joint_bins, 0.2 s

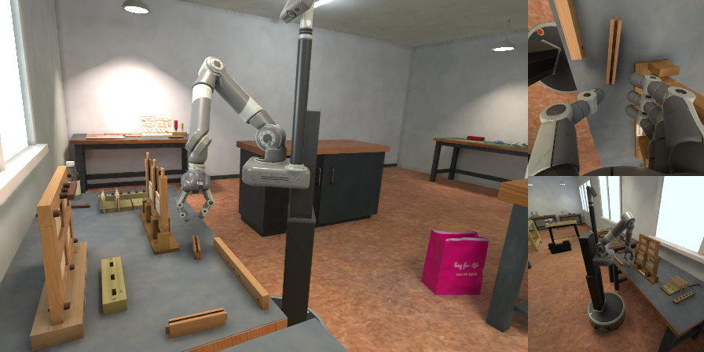R joints 10 42 61 136 -82 46 69, 334 267 139, 6 3 -100, 91 42 7, 37, tips 0 -31 176, 30 29 178, 0 29 178, -30 29 178. Torso joints 873. Base. Camera -32 1397 567, 8 -97 -22, -99 -9 5

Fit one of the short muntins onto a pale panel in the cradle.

99 145 109 118 114 127 157 62 128 128 128 128 128 128 128 128 128 128 128 128 128 128 128 128
